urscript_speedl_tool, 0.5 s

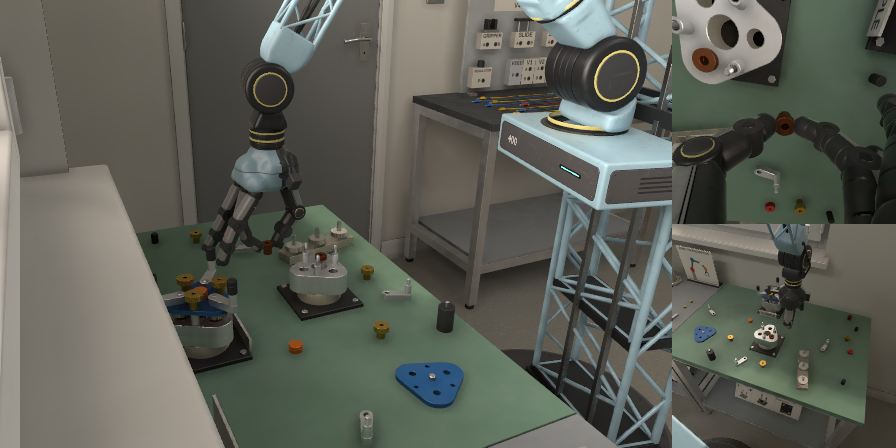R -114 462 999, -1 100 -1, -85 -2 -53, 16, tips 0 -20 175, 30 99 175, 0 19 177, -30 102 174. Base. Camera 562, 1 40 92, 100 -2 0

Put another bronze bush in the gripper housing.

speedl(in_tool([0.122, -0.048, -0.041, -0.03, 0.00, 0.18]), a=5)
rq_move(254)
set_thumb([0.000, 0.000, 0.000])
set_index([0.000, -0.005, 0.002])
set_middle([0.000, 0.000, 0.000])
set_ring([0.000, 0.000, 0.000])
set_base([0.000, 0.000, 0.000])
